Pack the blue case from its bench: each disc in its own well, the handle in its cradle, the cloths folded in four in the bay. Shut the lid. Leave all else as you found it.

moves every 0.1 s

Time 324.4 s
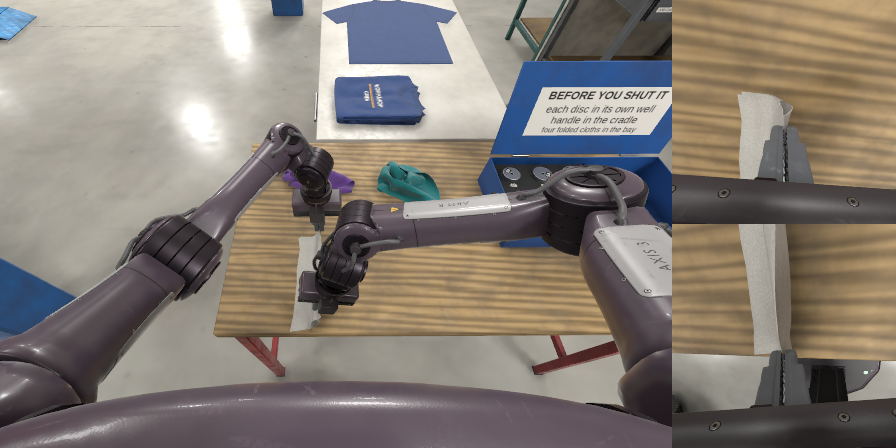C556 R491665306476597500597524501002e578572303 L491665358500600500600500501002e449590296 E500556

R505505499500500502500 L506505498e508505496
R511509499500500503500 L510509498
R515513499500500504500 L514512499
R517516499500500505500 L517515499
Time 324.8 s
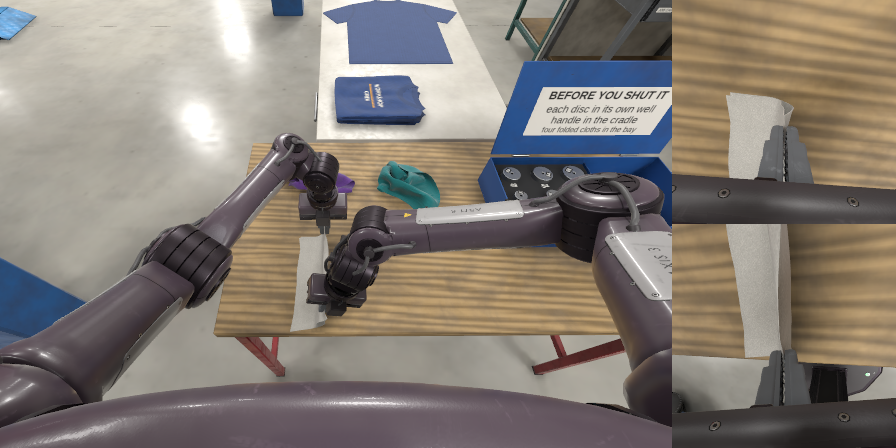C556 R496669307472596500596528500002e583573301 L495669358500600499600500501002e453592295 E500556

R518517499500500505500 L518516499
R517516498500500504500 L517515499
R516514498500500503500 L515514498
R515513498501500502500 L514513497
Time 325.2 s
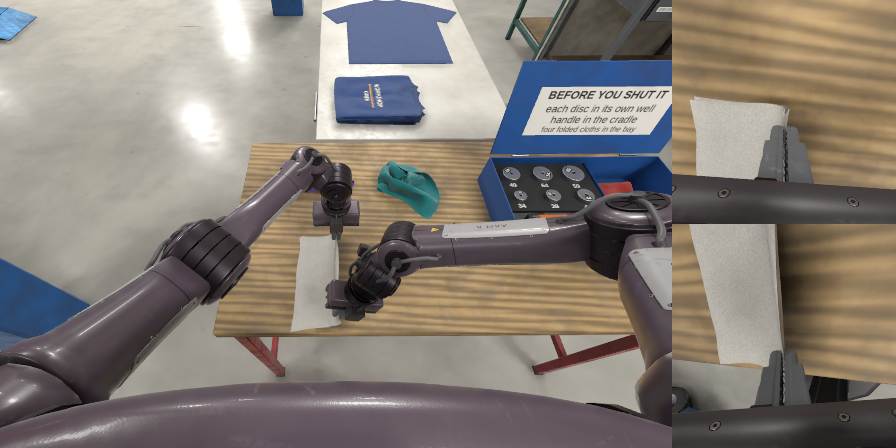C556 R503677306467594499594533500002e591576296 L503677358500600499600500501002e459589295 E500556

R514512499 L513511497
R513511497 L513509496e515496498
R510507492 L511507492
R508504488 L507504487
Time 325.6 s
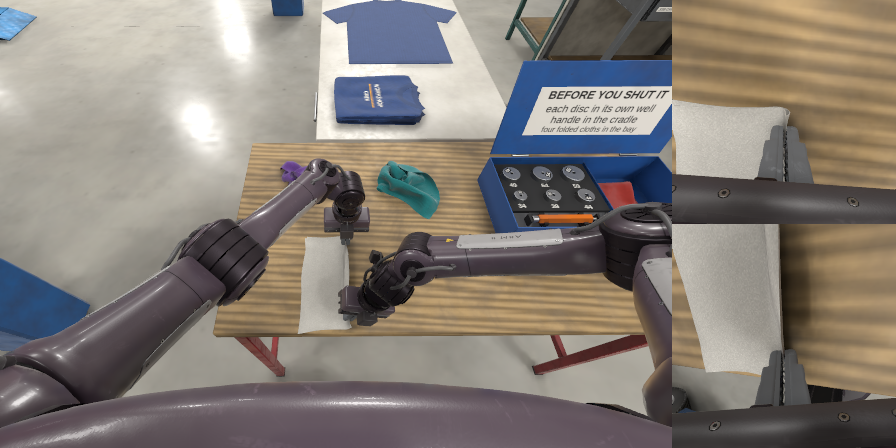C556 R509681305466594500594534501002e596577293 L509682357500600499600500501002e465589294 E500556

R505502486 L504501485
R502500485 L501500483
R501499485 L500499484
R501499487 L500499486
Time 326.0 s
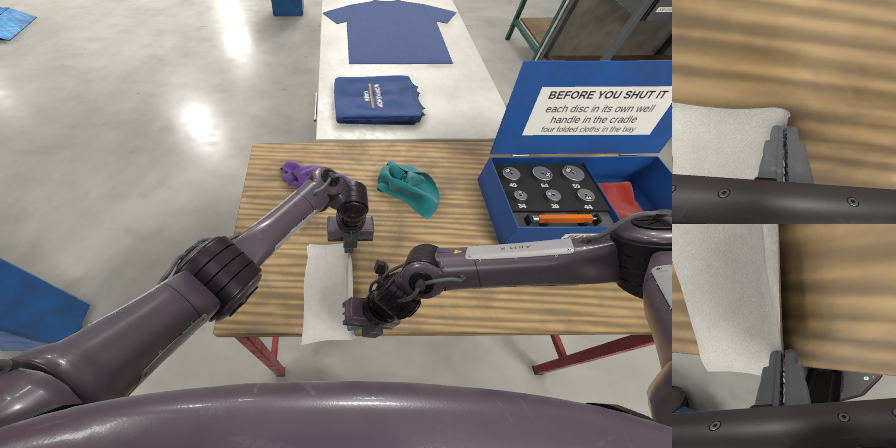C556 R511682299466594500594534501002e598577291 L511682351500600500600500501002e461595291 E500556

R500500492 L500499491
hold
hold
hold
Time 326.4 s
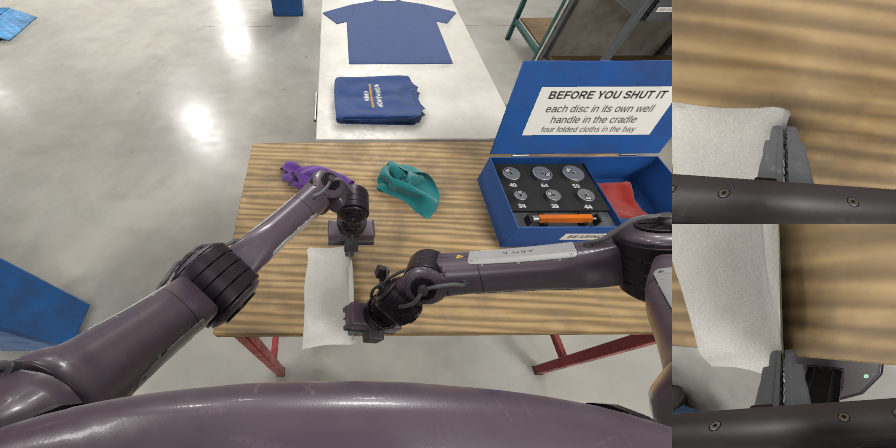C556 R511682297466594500594534501002e599577290 L511683349500600500600500501002e460596290 E500556

L499499499
hold
hold
R498499500
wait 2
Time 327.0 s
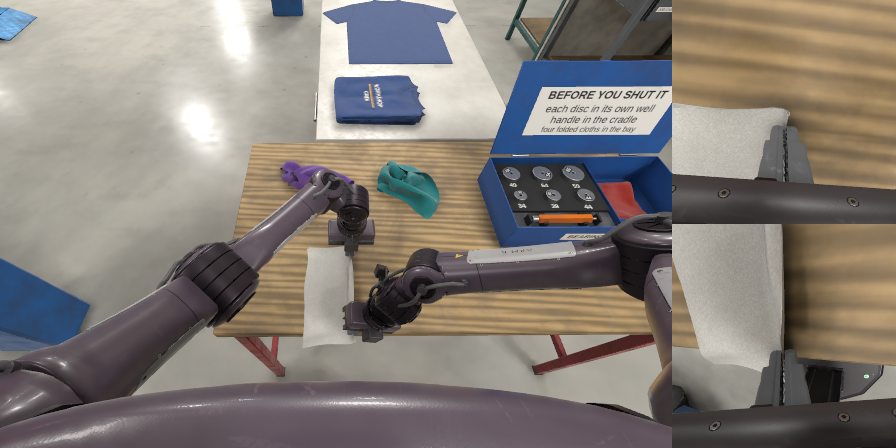C556 R511682298466594500594534501002e599578290 L511683349500600500600500501002e461596290 E500556

hold
hold
R500500499500500500522 L499499498500500500522
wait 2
R499499499
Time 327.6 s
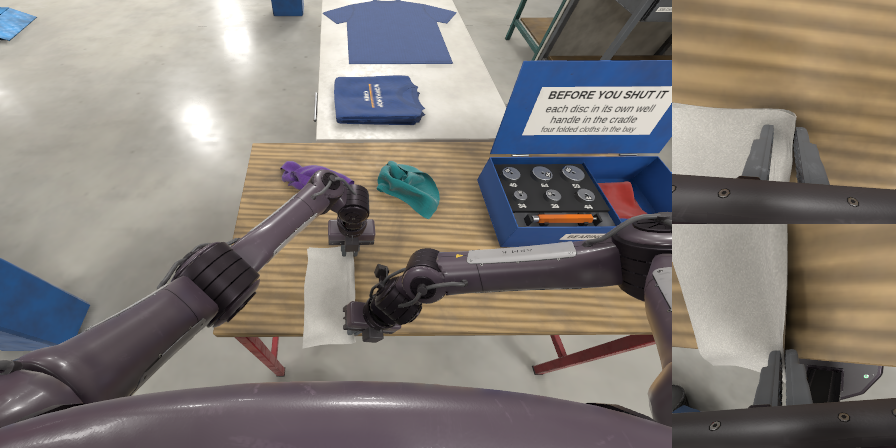C556 R511682298466594500594534501011e599578290 L511683349500600500600500501024e461596290 E500556

hold
hold
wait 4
L497499498
hold
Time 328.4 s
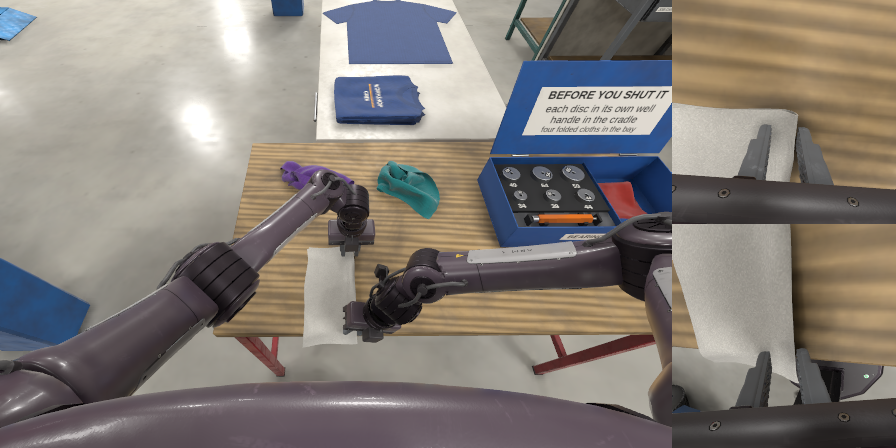C556 R511682298466594500594534501024e599577290 L511683349500600500600500501024e460596290 E500556

hold
L499498499
hold
hold
R505499498 L505498498
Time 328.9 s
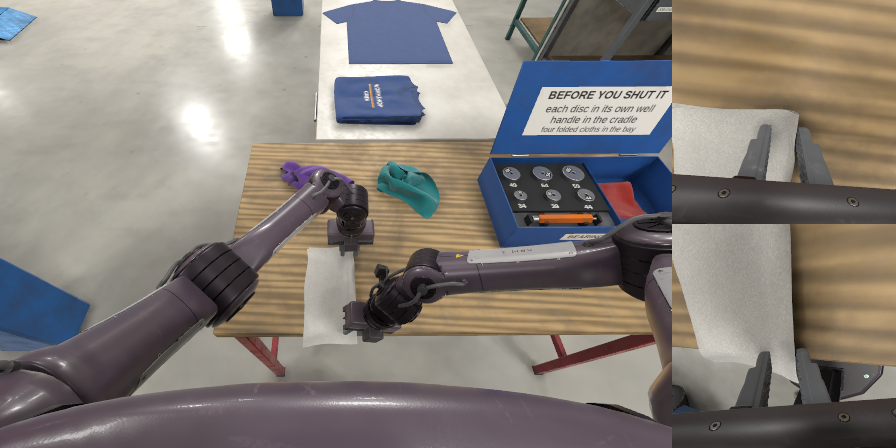C556 R511682298466594500594534501024e599577290 L510682349500600500600500501024e460596290 E500556

R510498498 L510498498
R513497499 L513497498
R514496499500501500500 L512495497501500500500
R512493497500504500500e512492494 L508489495502497500500
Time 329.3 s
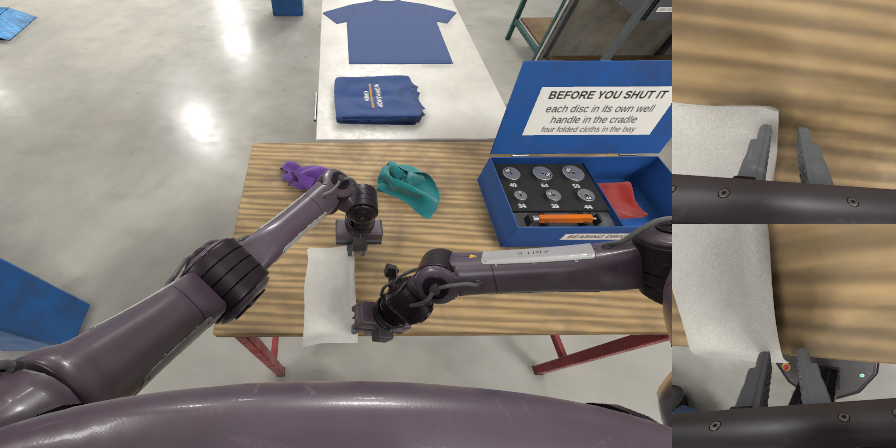C556 R516681297466594500594534500024e603575287 L516682349500600500600500501024e464594290 E500556

R511489495501507500500e514491492 L503484492503493500500
R511483491501511500500e518491487 L497478488505490499500
R512481489502514501520e521491482 L493475484507488499520
R508485491504515502500 L490479483508486498500
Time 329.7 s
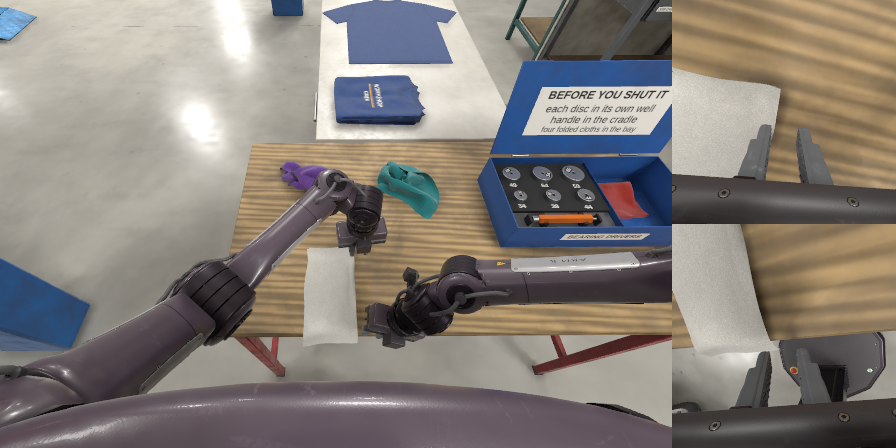C556 R522674294466594508593535486024e612571281 L516673345500600508599499515024e458602284 E500556

R504492494504514503500 L487486484508486496500
R502496496505513503500 L483492484508487495500
R501497497506513503500 L480494484508487495500
R500496496505514503500 L478495483508487496500
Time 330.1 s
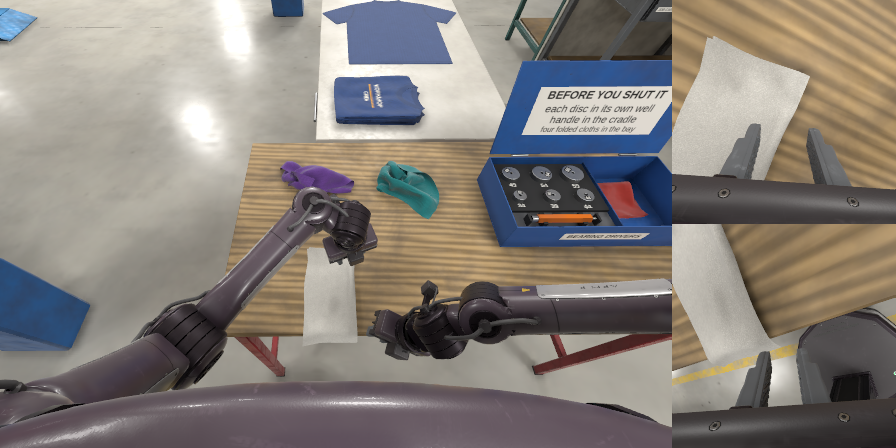C556 R523672293464591522586541470024e617572274 L509668338504598521593489534044e446612272 E500556

R500496496505514503500 L479495483508488496500
R500496496506513503500 L480495483508487495500
R501497495506513503500 L479495483509487495500
R501497495506514504500 L479495482509488496500
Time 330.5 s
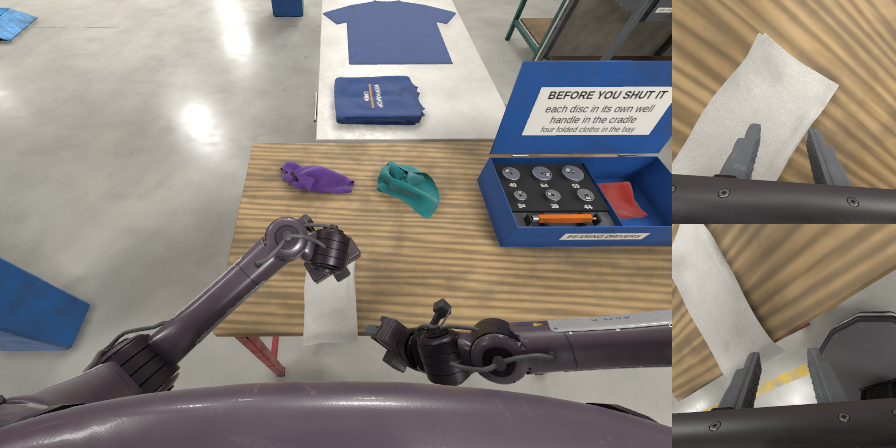C556 R524670292466587536576548456044e619575269 L500666331505594535584477550044e428615263 E500556

R500497495506514504500 L479494482508488496500
R499497496506513503500 L479494483508487495500
R499498496506513503500 L480495483509487495500
R499499496506514503500e489525493 L480495483509488495500
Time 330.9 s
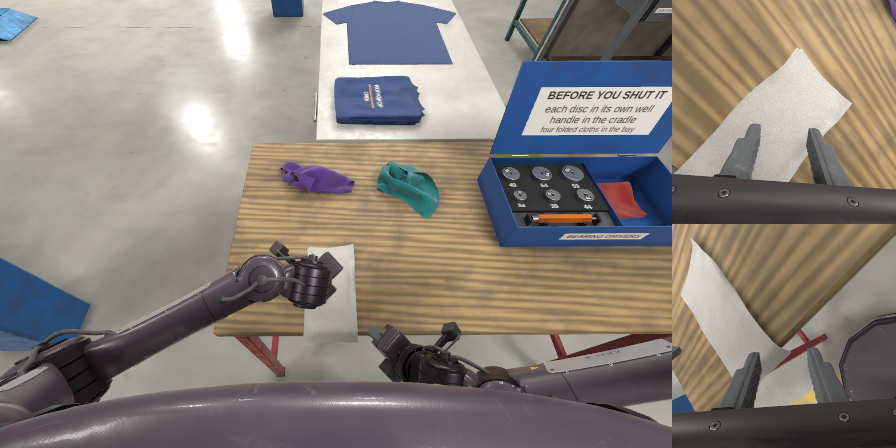C556 R525670290471582550563555446044e617581267 L492664324503588548571464561044e409607263 E500556

R499499496506514503500e486528492 L482495483508488495500
R499499496506512504500e486525492 L486497483508490494500
R498499497506509505500e489521489 L491500483507492494500e486466530
R498500498506507505500 L495502484506494493500e497470531
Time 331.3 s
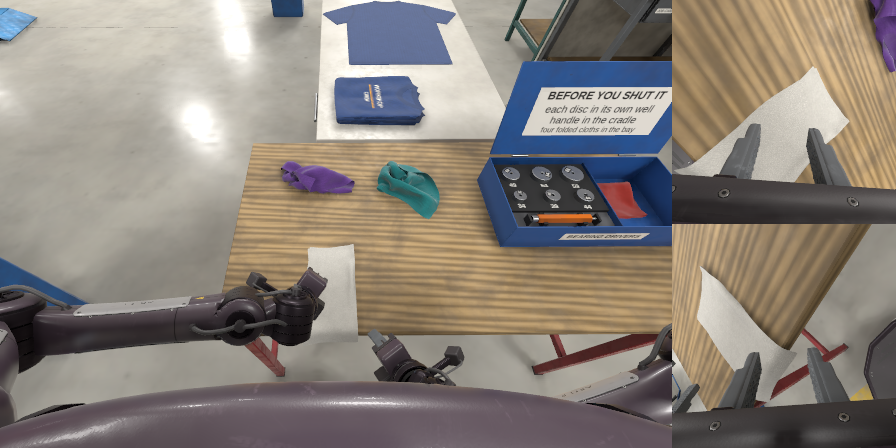C556 R524669288476576560549563440044e612592262 L486662317503581559557451566044e399591274 E500556

R497500498506505505500 L498503484506496492500e507470536
R496500498506504505500e494512489 L499503485506498492500e518470541
R496501497505503505500e496510486 L499504486506498493500e527475539
R497501497504503505500e497508489 L499504487505498494500
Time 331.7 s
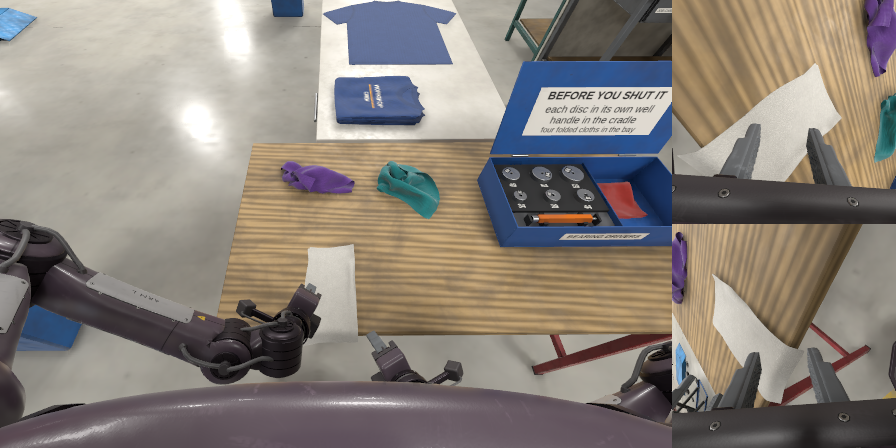C556 R523670288474569568540571443044e609598258 L485663311509574566547438563044e406578292 E500556

R497500498504502504500 L501504489504499495500e526495519
R497500498504502504500e497506492 L507504489502500494500e509523492
R496500498503502504500 L501503490504499494500e494545469
R495501497504503504500e496508489 L492502489507497495500e498543469
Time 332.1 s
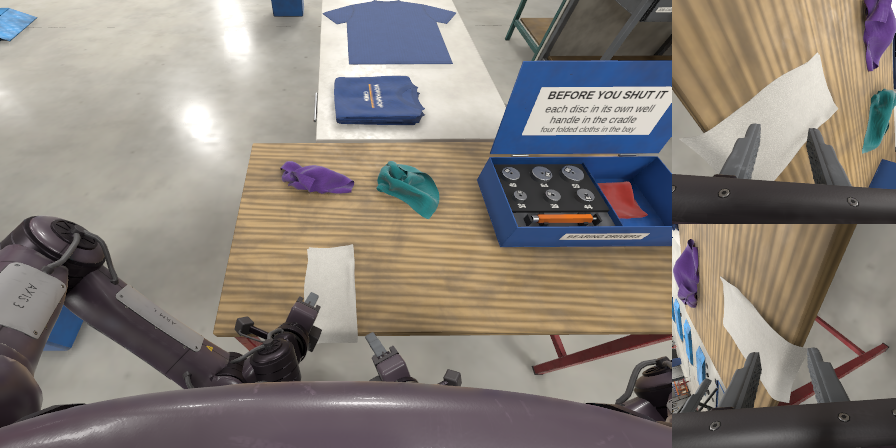C556 R521670287472563572534577445044e607600254 L486665307515570570540431561044e411586290 E500556

R494501497505503505500e494509485 L496503486508497493500e500535469
R494502498506503506500e493509485 L501504485508498491500e487536452
R494503499507504507500e491511484 L500504484509497491500e482533444
R493504498507505508500e489513481 L498505481510496489500e488527447
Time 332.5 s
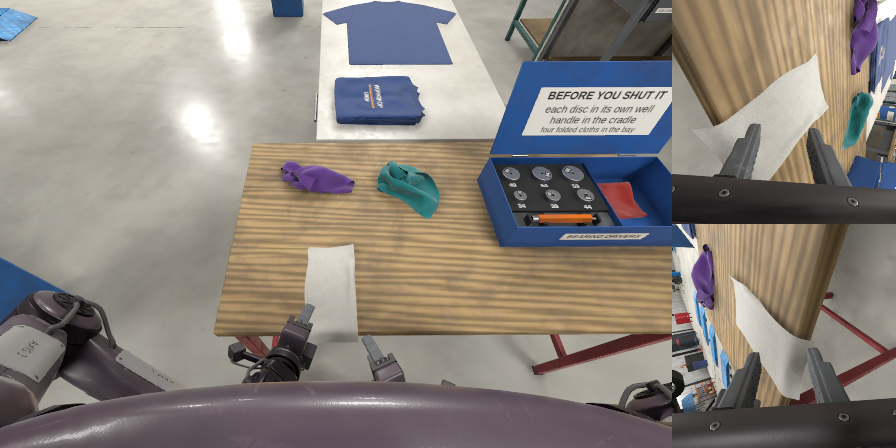C556 R519671287471554579523584451044e604605247 L486667301520559578528420553044e407601272 E500556

R492504497508505509500e488513479 L500505479510497488500e493521451
R493504498508505509500e486512479 L500505479510497488500e497517454
R494504499508505509500e486511479 L501506481510497487500e501514459
R494505499508505508500e484510479 L501508484510497488500e505512463
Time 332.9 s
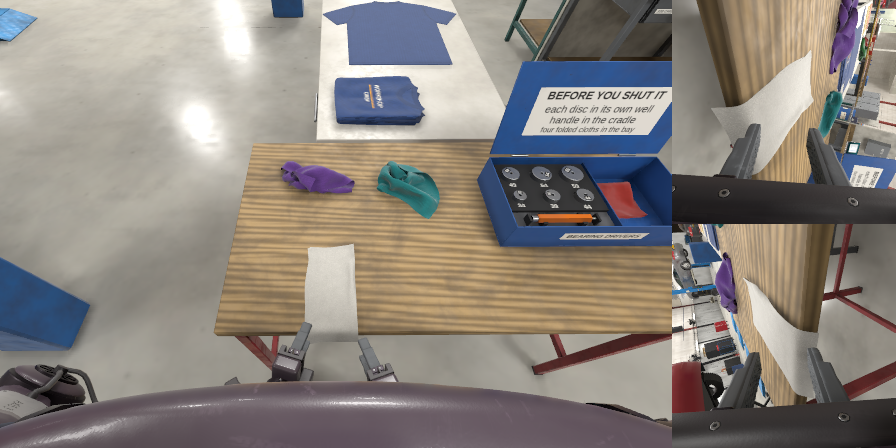C556 R516673287471540587508592461044e598610238 L486669293525542587509409541044e406609252 E500556

R493509500508503506500e481511480 L501513487510498491500e510512468
R492514501508502504500e478511481 L500519489510499494500e515512472
R493518502508501502500e475511483 L500524493509500497500e518511473
R494521504508500500500e473510485 L500526498507500499500e521510474
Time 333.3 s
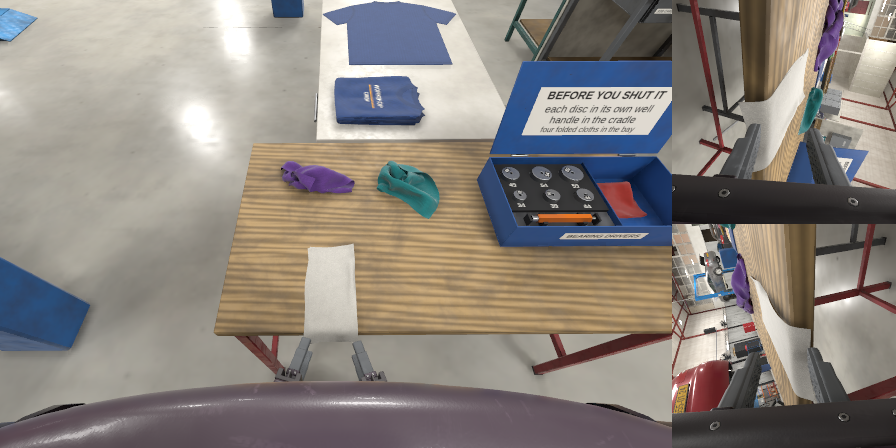C556 R513679288472527592500596472044e588615230 L486677289527526593499404527044e413614239 E500556

R496519504506500500500e476508486 L500524500506500501500e521509478
R497514503504500500500e481505488 L500519500505500501500e518507483
R499507501e489502493 L499510499e510503490
R500502500 L500503499
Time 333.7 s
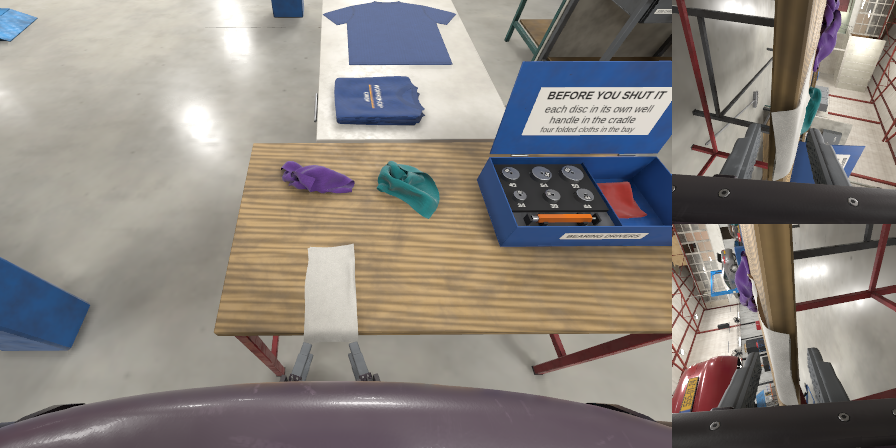C556 R511686289472520594500598479044e580618225 L486686289527520594500402520044e420617231 E500556

R500500500500500500500
hold
hold
hold
R501500499 L500500500
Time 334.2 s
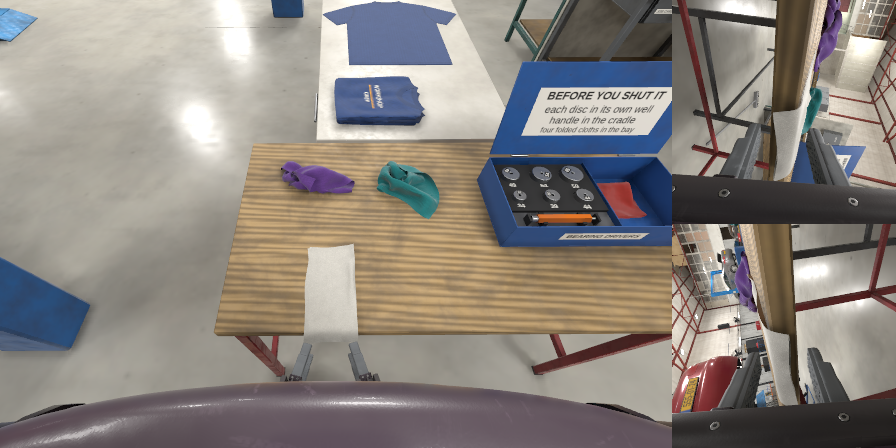C556 R511686289472520594500598479044e580618225 L486686289527520594500402521044e420617231 E500556

L501501501
hold
hold
hold
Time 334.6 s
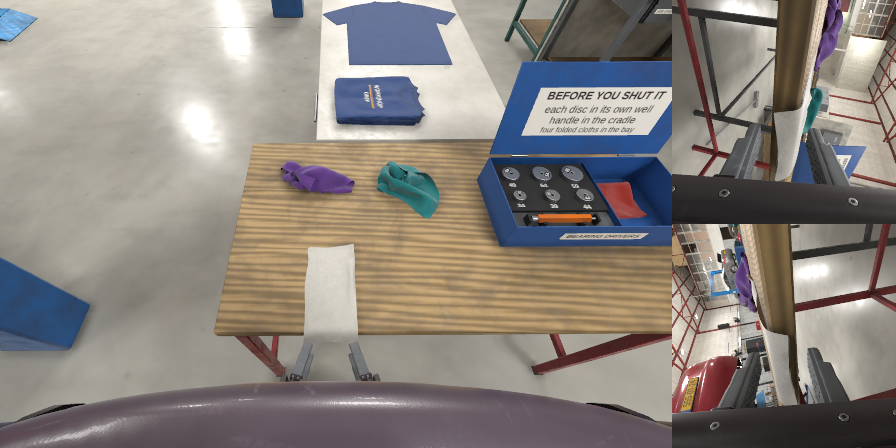C556 R512686289472520594500598479044e580618225 L486686289527520594500402521044e421617231 E500556

R499500504 L501500503
R498501508e498501500 L503501508e501501500
R497502510e497501498 L503502510e502501498
R497502510e496501499 L503502509e502501499
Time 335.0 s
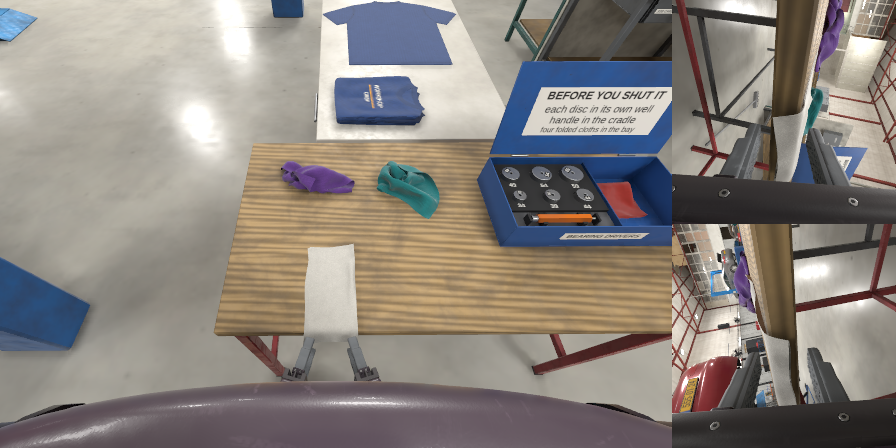C556 R511687293472520594500598479044e579618225 L487687293527520594500402521044e421618231 E500556

R497502509 L503501509e502501500
R497501508 L503501509e502501499
R499500505
hold
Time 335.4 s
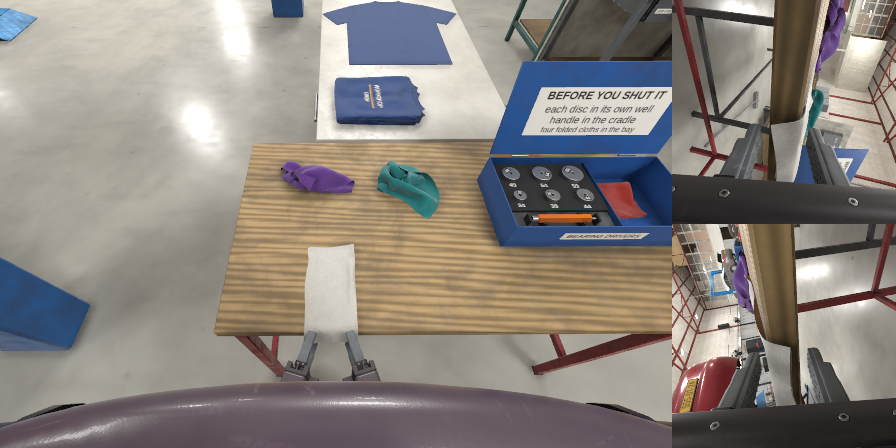C556 R510687296472520594500598479044e578618226 L488687296527520594500402521044e422618231 E500556

L500500499
R500500499
R500500499500500500491 L500499499500500500491
R500499500 L500498500
R500497500500500500483 L500498500500500500483e499499496
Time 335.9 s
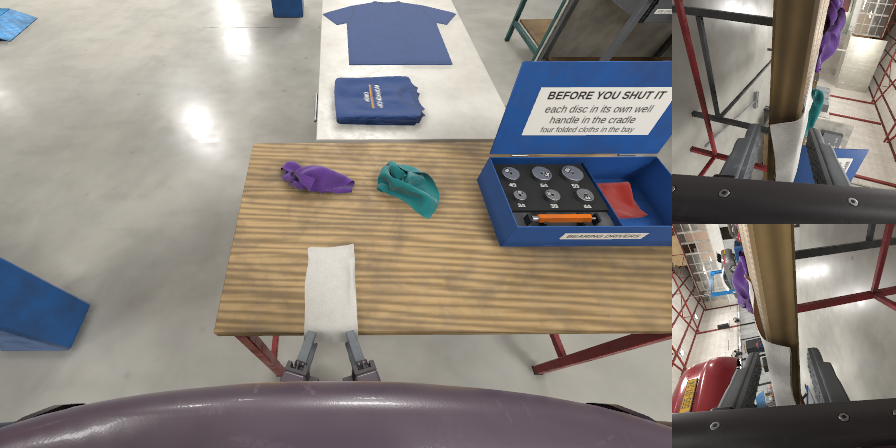C556 R510687296472520594500598479040e578618226 L488687296527520594500402521043e422618231 E500556

R500497500 L500498501e499499494
R500497500500500500485 L500497500500500500481e498499495
R500497501 L500496500e497499496
R500497501500500500491 L500498501500500500491e498499496
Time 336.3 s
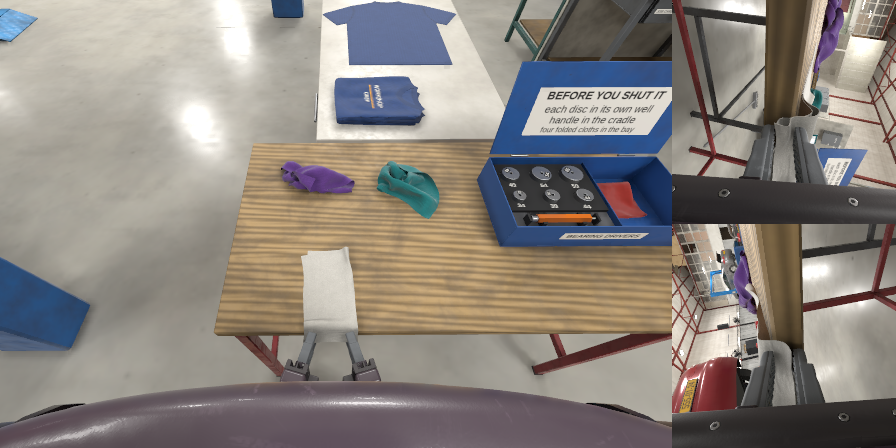C556 R510686297472520594500598479010e579618226 L488686297527520594500402521011e421617229 E500556

R500497501 L500498501
R500497501501500500495 L500497502500500500495
R500497502 L500497502
R500498502500500500500 L499497503
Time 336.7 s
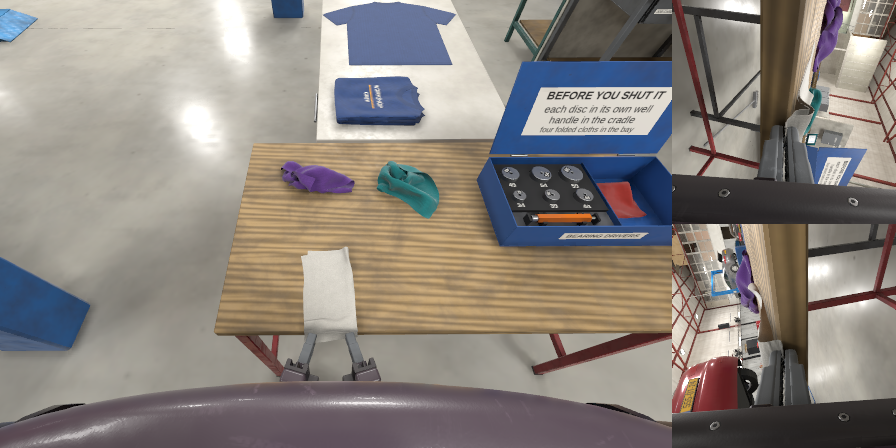C556 R510685297472520594500598479002e580618227 L488685297527520594500402521002e420617229 E500556

R501498502
hold
hold
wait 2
R500493504 L500494503
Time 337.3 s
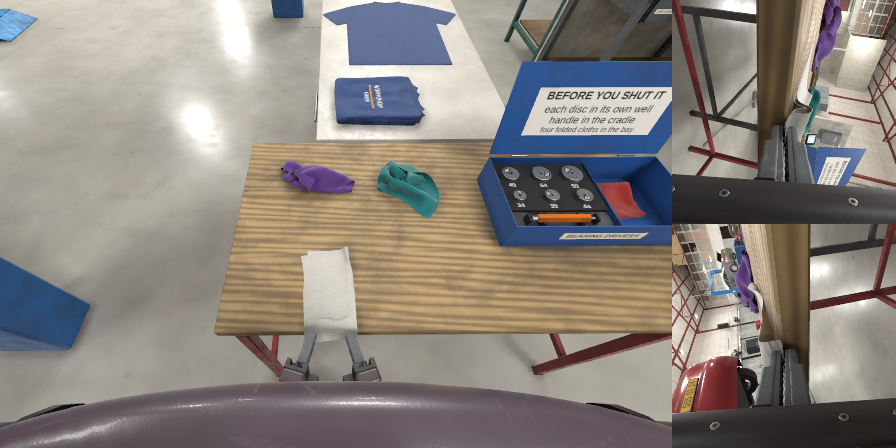C556 R510685297472520594500598479002e580618227 L488684297527520594500402521002e420617229 E500556

R500486506 L500487505
R500481507499500500500 L500482506499500500500
R500479506499500500500 L500479506499500500500
R500479507499500500500 L500478507499500500500
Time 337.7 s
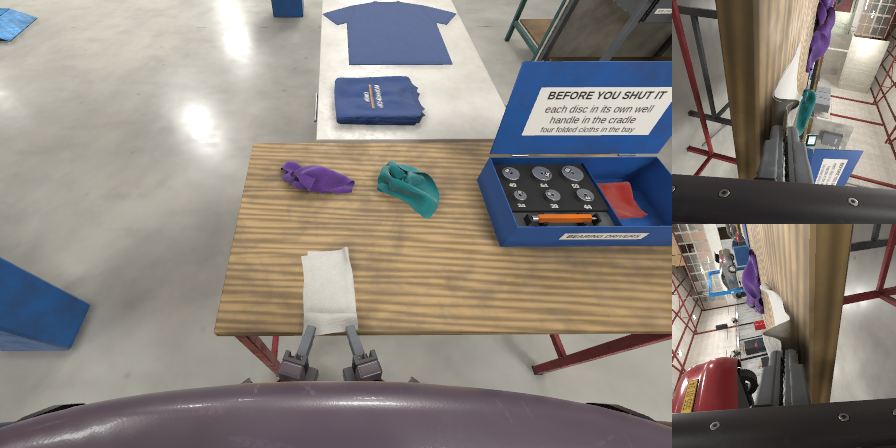C556 R510677299472522594500597478002e586616228 L488677299527521594500402522002e414614230 E500556

R500477509499500500500 L500478508499500500500
R500475512498500500500 L500476512499500500500
R500474515498500500500 L500473516498500500500
R500473517498500500500 L500473518498500500500
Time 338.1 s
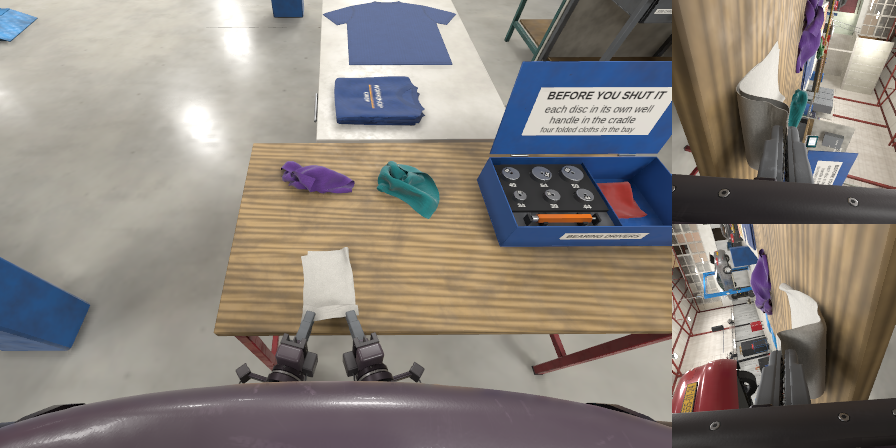C556 R510666305472524593500597475002e592613231 L488666305527524593500403525002e407611233 E500556

R501472518498500500500 L500473518498500499500
R501473517498500500500 L500473517498500499500
R500473517498500500500e510495513 L500472517498500500500e489492513
R500473517498500500500 L500473517498500500500
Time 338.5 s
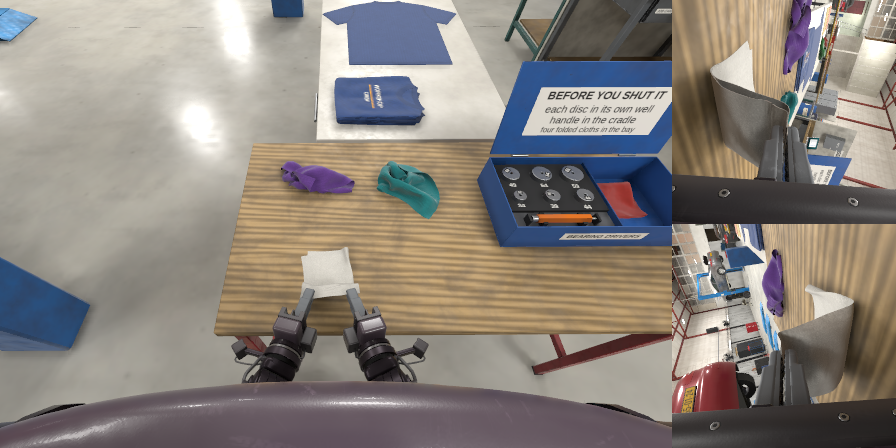C556 R510654313472528592500596471002e597611235 L488654313527527592500404528002e402608237 E500556

R500473518498500500500 L500473518498500500500
R500474519498500500500 L500473519498500500500
R500474519498500500500 L500475519498500500500
R500474520 L500475520498500500500
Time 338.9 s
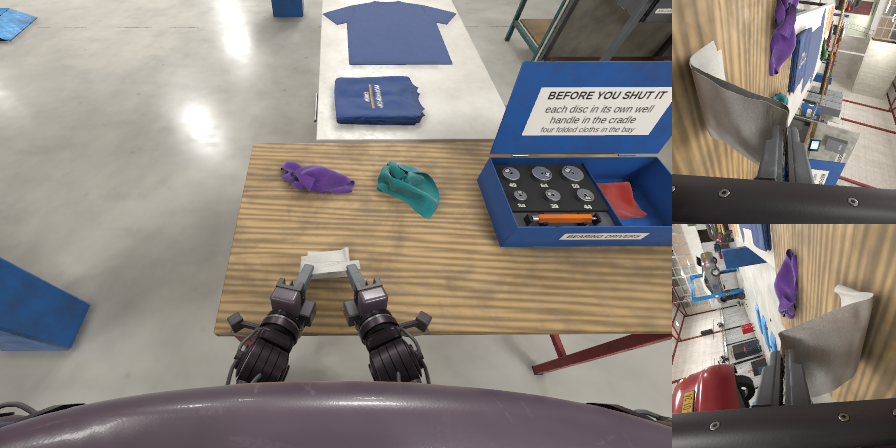C556 R510643322472531591501595468002e600609240 L488643322527530591500405531002e399605242 E500556

R500475521499500501500 L500475520498500500500
R500475521498500501500 L500475521498500500500
R500475520498500500500 L500475521
R500475521498500500500 L500475520498500500500
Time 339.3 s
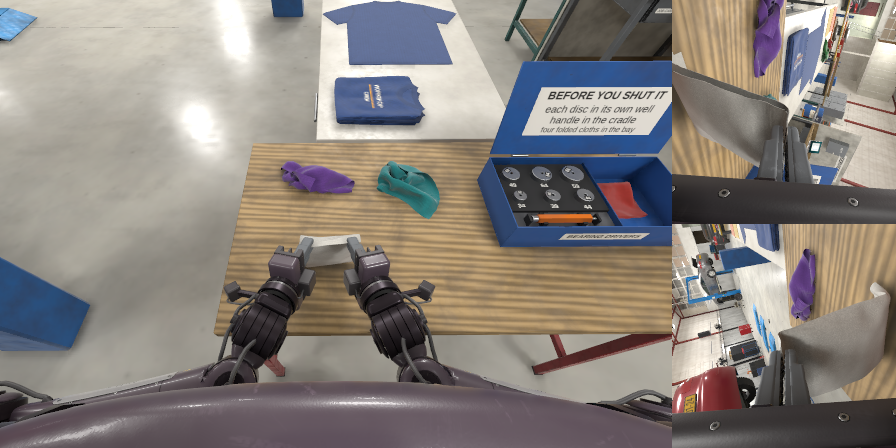C556 R510632331472533590500594466002e601608245 L488632331527533591500406534002e397603247 E500556

R500475521498500500500 L500475520
R500475520e501495518 L500475520499500500500e496492517
R500475519499500500500 L500474520498501500500
R500474518 L500474519
